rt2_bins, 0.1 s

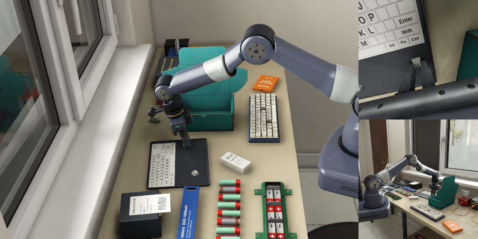R 623 135 22, -19 -12 -98, 51 -86 0, 15. Base. Camera -133 1373 1057, 45 -71 -54, -87 -48 -9

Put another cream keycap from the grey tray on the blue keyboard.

0 127 128 134 128 128 128 227 128 128 128
